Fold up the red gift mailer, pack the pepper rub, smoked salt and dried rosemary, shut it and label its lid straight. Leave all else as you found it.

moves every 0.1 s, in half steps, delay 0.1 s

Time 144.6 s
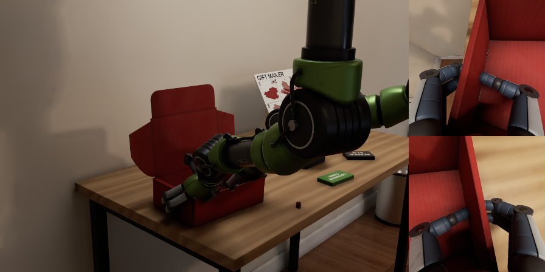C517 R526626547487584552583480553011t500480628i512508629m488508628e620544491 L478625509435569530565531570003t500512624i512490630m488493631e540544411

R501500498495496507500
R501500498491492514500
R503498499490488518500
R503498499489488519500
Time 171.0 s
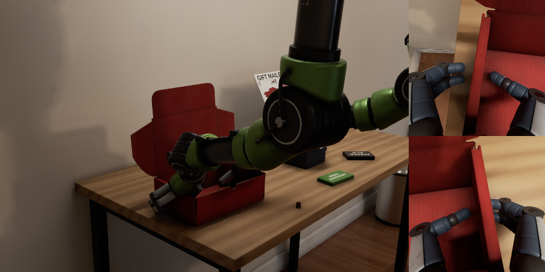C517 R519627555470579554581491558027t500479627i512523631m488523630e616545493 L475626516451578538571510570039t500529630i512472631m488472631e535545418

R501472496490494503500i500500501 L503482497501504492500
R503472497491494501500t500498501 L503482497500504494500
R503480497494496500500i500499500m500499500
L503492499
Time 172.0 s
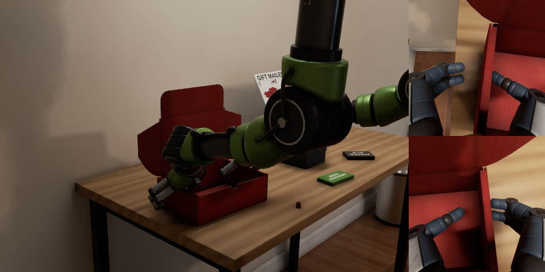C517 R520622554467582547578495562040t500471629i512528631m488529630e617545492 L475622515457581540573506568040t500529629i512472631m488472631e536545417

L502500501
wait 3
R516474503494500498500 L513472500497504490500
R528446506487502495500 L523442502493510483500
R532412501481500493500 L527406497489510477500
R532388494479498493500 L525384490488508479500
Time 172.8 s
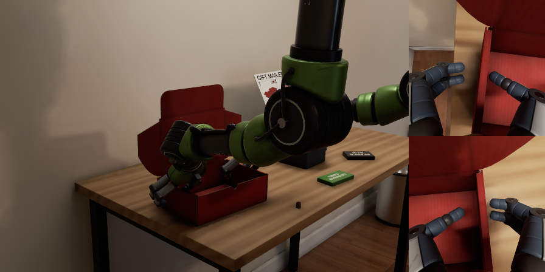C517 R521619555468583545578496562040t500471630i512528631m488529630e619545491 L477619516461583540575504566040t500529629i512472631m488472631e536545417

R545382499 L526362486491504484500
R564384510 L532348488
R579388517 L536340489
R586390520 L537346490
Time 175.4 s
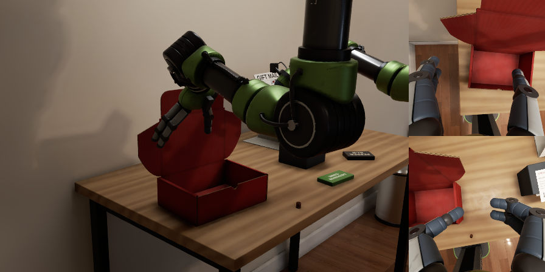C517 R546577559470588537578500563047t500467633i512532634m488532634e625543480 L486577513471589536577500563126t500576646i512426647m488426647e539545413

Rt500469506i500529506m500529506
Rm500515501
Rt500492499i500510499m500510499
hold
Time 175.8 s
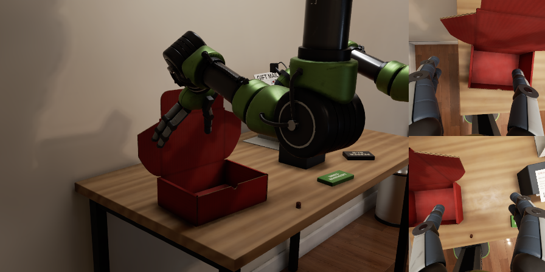C517 R546577559470588537578500563123t500428646i512568647m488568647e625543480 L486577513471589536577500563126t500576646i512426647m488426647e539545413

hold
B499500503
B497499513
B494499527
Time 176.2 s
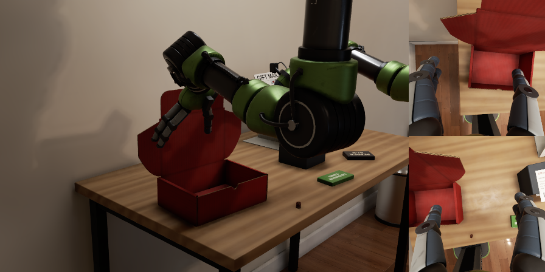C517 R546578559470588537577500563126t500424646i512574647m488574646e625543480 L486577513471589536577500563126t500576646i512426647m488426647e539545413

B491498540
B488498552
B486497562
B485497569
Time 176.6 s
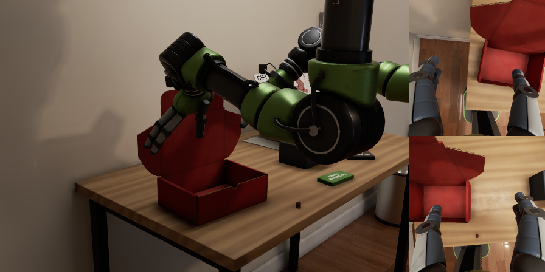C517 R536578551466588533570500572126t500424646i512574647m488574646e623543481 L482578499467589533570500572126t500576646i512426647m488426647e546545405

B484497572
B484497573
B485496572
B486496568
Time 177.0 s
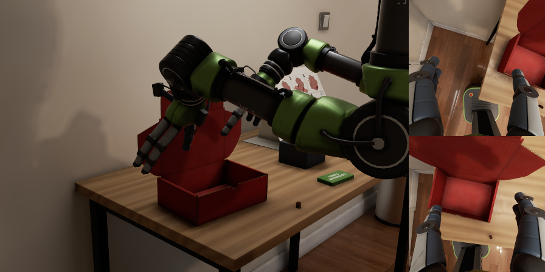C517 R520577533460588525553500585126t500424646i512574647m488574646e620543484 L478577471461589525553499585126t500576646i512426647m488426647e560545393

B487497560
B489498549
B491499537
B495499524
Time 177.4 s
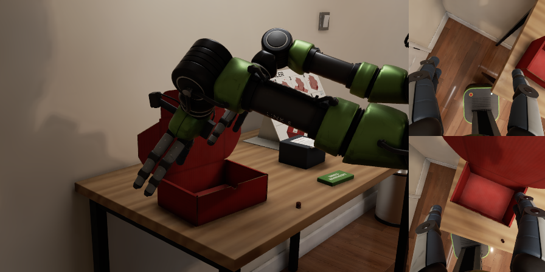C517 R509577516456588517537500593126t500424646i512574647m488574646e616543486 L479577447457589517537499593126t500576646i512426647m488426647e574545386

B498500510
hold
hold
hold
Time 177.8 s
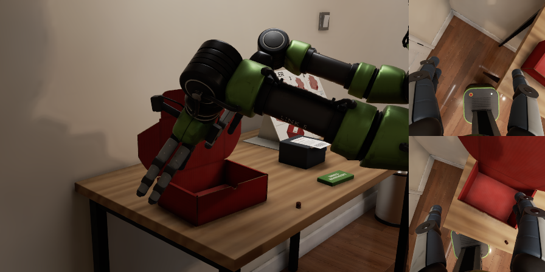C517 R507577512455588516533500595126t500424646i512574647m488574646e615543486 L480577441456589516533499595126t500576646i512426647m488426647e577545384

hold
hold
R503500499 L503500499
R502508501e497510501 L500508500e498508499
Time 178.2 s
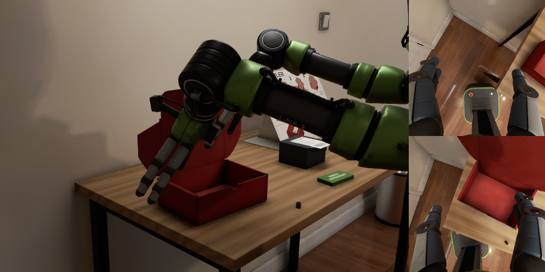C517 R507577512455588516533500594126t500424646i512574647m488574646e616543486 L480577441456589516533500595126t500576646i512426647m488426647e577545384

R500524500e497524501 L500522500e498524499
R500542500e500540500 L502542501e500540500
R503556499e502550501 L503558499e503550499
R503562499e503554499 L503564499e503554499
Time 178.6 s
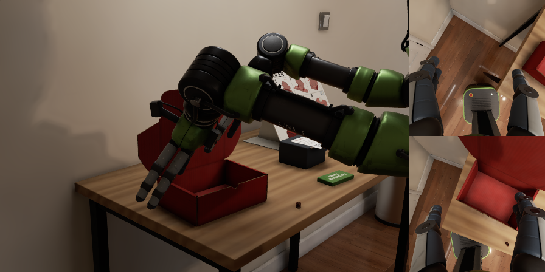C517 R507581512456588515533500594126t500424646i512574647m488574646e615546486 L480581441456589516533499595126t500576646i512426647m488426647e577548384

R503560499e503554499 L503560499e503554499
R503556499e500554500 L503554499e500554500
R503554499e500554500 L503552499e500554500
R503552499e500554500 L500550500e500554500
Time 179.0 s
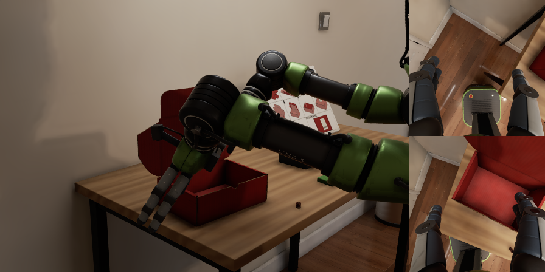C517 R507591512455588516533500594126t500424646i512574647m488574646e616555486 L480591441456589516533500595126t500576646i512426647m488426647e578556384

R502546501e497554501 L500546500e497554501
R502532501e497548501 L500532500e497548501
hold
hold
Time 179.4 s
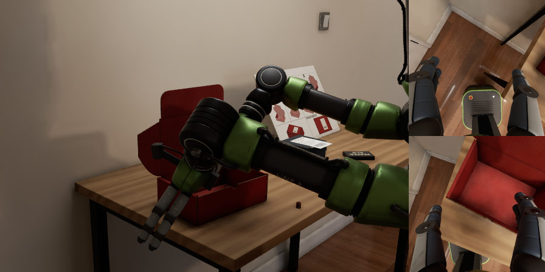C517 R507599512455588515533500594126t500424646i512574647m488574646e616564486 L480599441456589516533499595126t500576646i512426647m488426647e577565384

hold
hold
R532496541493524495500t500508500i500492500m500492500
R566492583484546490500t500512500i500488500m500488500 L503500499
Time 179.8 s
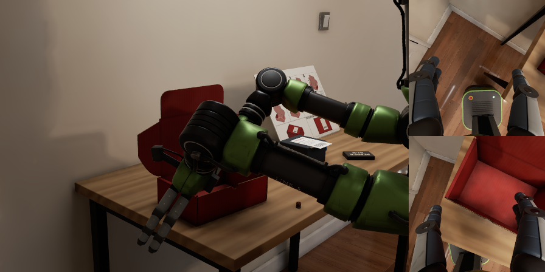C517 R507600512455588516533500594126t500424646i512574647m488574646e615565486 L480600441456589516533499595126t500576646i512426647m488426647e577567384

R590488617479566486500i500489499m500488500
R599488628477572486500t500509499i500492499m500496500
R602488631478574484500t500503500m500496500
R604488632478574484500t500504500m500497500
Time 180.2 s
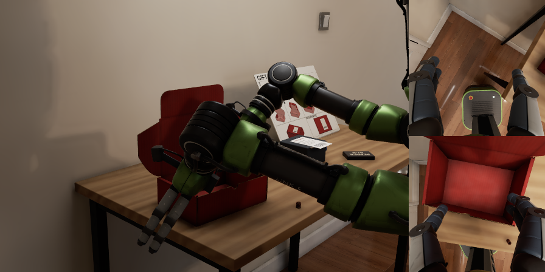C517 R519598528466592518560506580107t500437646i512560647m488561647e616565480 L480600441456589516533499595126t500576646i512426647m488426647e577567384

R603488634478574484500t500506501i500494501m500494501
R603486636478574484500t500502500i500499500m500498500
R603488636478574484500t500506501i500494501m500494501
R603488636479576482500t500498499i500502500m500501499
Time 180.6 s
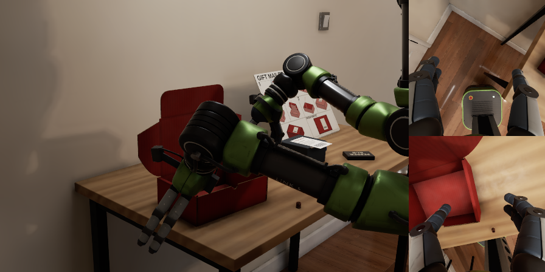C517 R536597550482597516587509548097t500443646i512556647m488557647e608566480 L480600441456589516533499595126t500576646i512426647m488426647e577567384

R605488636479576482500
R605486636479574482500
R607486637478574484500
R608488633478574484500
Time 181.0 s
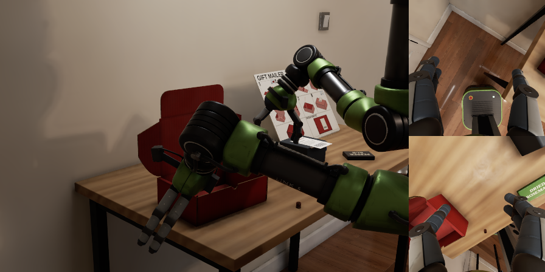C517 R553595572496600508600503506099t500441646i512557647m488558646e600567492 L480600441456589516533499595126t500576646i512426647m488426647e577567384

R614494629478576484500
R618500622482576485500
R627510610491576488500
R633518598501576490500
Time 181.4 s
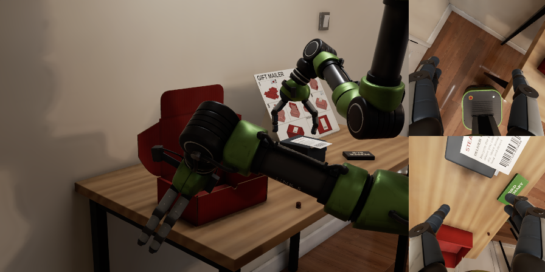C517 R571594593505600494593493465100t500441645i512558647m488558646e597565510 L480600441456589516533499595126t500576646i512426647m488426647e577567384

R638526584510576491500
R640530577512574491500
R642534571512574491500
R644536572512574491500
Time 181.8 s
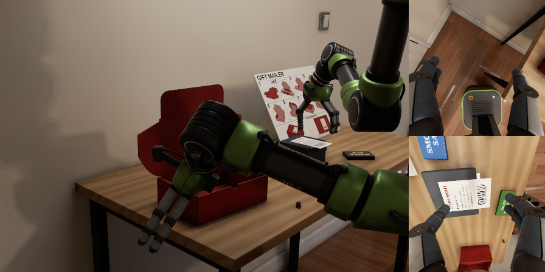C517 R593598609506599492570490429100t500441645i512558647m488558646e600564517 L480600441456589516533500595126t500576646i512426647m488426647e577567384

R644536572514574490500
R644536572514574490500
R644536572514574490500
R636534567512570491500
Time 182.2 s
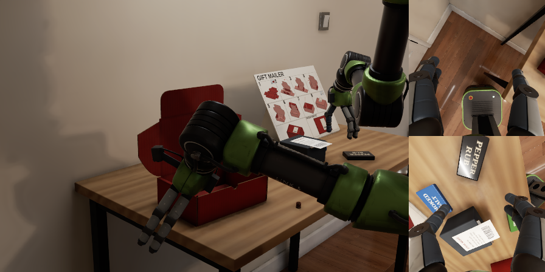C517 R617605621508600495534492406100t500441645i512558647m488558646e605562523 L480600441456589515533500595126t500576646i512426647m488426647e577567384

R598524547509550493500
R555510526
hold
hold
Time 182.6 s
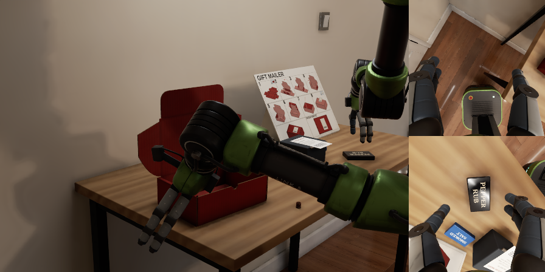C517 R634610630510599496503496400100t500441645i512558647m488558646e609559530 L480600442456589515533500595126t500576646i512426647m488426647e577567384

hold
R501498498
hold
hold
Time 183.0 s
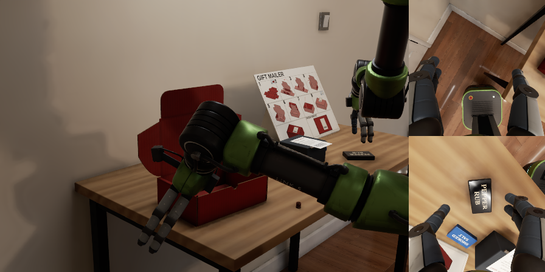C517 R635610630511599497501497400100t500441645i512558647m488558646e609559530 L480600441456589515533500595126t500576646i512426647m488426647e577567384

R501498496
hold
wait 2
R498528489t500504500i500497500m500495500
R494556481501500503500t500505500i500496500m500494500
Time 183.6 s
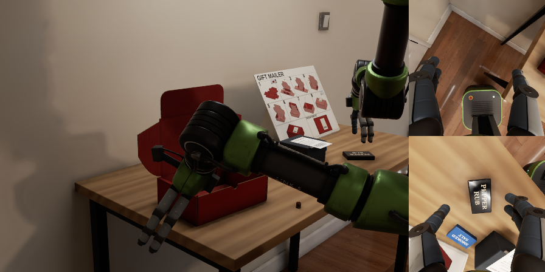C517 R635609630511599497502497400100t500441645i512558647m488558646e609559530 L480600441456589515533500595126t500576646i512426647m488426647e577567384

R493572478t500505500m500494500
R495570483t500505500i500496500m500494500
R500562489t500505500i500496500m500494500
R500556494t500505500i500496500m500494500
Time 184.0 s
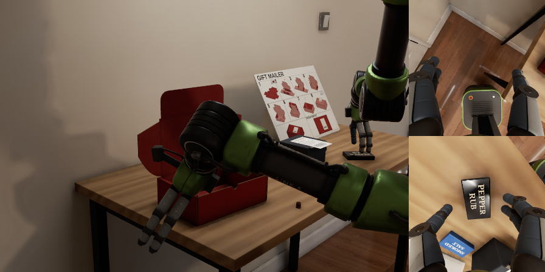C517 R634619627510599497502497400089t500446645i512554647m488552646e608560527 L480600441456589515533500595126t500576646i512426647m488426647e577567384

R501536496t500505500i500496500m500494500
R501518498t500505500i500496500m500494500
Rt500505500i500496500m500494500
Rt500506500i500496499m500495500
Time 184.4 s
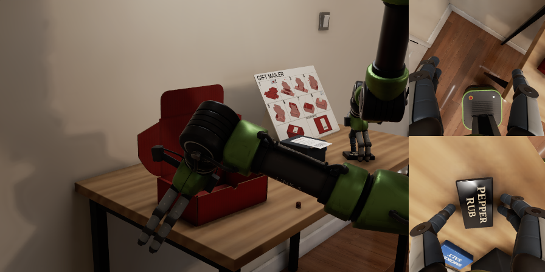C517 R634626627510599498502498400078t500452645i512549647m488544646e608560527 L480600441456589515533500595126t500576646i512426647m488426647e577567384

Ri500495500m500495501
Rt500506500i500495500m500495500
Rt500506500i500495500m500495500
Ri500495500
